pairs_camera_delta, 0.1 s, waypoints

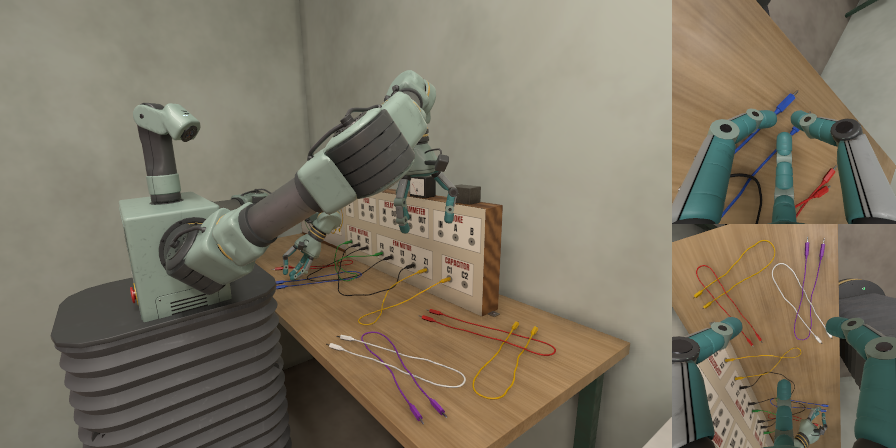R 169 -10 754, 12 97 22, -98 8 21, 95, tips 0 -56 147, 48 28 146, -48 28 146. L -155 171 1282, -56 83 7, -81 -51 -29, 18, tips 0 17 147, 15 -9 147, -15 -8 146. Base. Camera 1330, -6 -97 -24

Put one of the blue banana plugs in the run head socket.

R: position x=+0 y=+0 z=+0 rotation rx=-0.1 ry=+0.1 rz=-0.3 grip=+1 thumb thumb_x=+0 thumb_y=-1 thumb_z=+0 index index_x=+1 index_y=+1 index_z=+0 middle middle_x=+0 middle_y=+1 middle_z=+0 | L: position x=+0 y=+4 z=+1 rotation rx=-0.3 ry=-3.2 rz=+0.1 grip=+1 thumb thumb_x=+0 thumb_y=+0 thumb_z=+0 index index_x=+0 index_y=+0 index_z=+0 middle middle_x=+0 middle_y=+0 middle_z=+1 | base forward=+0 left=+0 turn_left=+0.0
